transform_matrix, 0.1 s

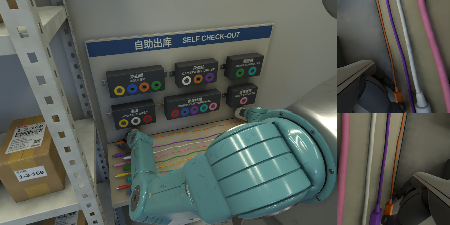R 612 -287 11, 27 -74 -62, 94 34 1, 16, tips 14 25 124, 15 67 125, 6 44 74. L 683 335 11, 52 62 -58, -77 64 -1, 14, tips 14 -25 124, 15 -66 125, 6 -43 74. Base. Camera -62 400 625, 78 -30 -54, -38 -93 -2
right matrix: -0.203 0.942 0.268 0.612 0.582 0.336 -0.741 -0.287 -0.788 0.006 -0.616 0.011; gripper: 0.016; thumb: 0.014 0.025 0.124; index: 0.015 0.067 0.125; middle: 0.006 0.044 0.074
left matrix: -0.366 -0.769 0.524 0.683 -0.455 0.639 0.620 0.335 -0.812 -0.012 -0.584 0.011; gripper: 0.014; thumb: 0.014 -0.025 0.124; index: 0.015 -0.066 0.125; middle: 0.006 -0.043 0.074
base: 0.000 0.000 0.000

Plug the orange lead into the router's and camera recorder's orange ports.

right matrix: -0.209 0.942 0.264 0.612 0.584 0.336 -0.739 -0.288 -0.785 0.000 -0.620 0.006; thumb: 0.015 0.025 0.124; index: 0.015 0.068 0.125
left matrix: -0.369 -0.775 0.513 0.684 -0.458 0.632 0.625 0.336 -0.809 -0.005 -0.588 0.006; gripper: 0.016; thumb: 0.015 -0.025 0.124; index: 0.014 -0.070 0.126
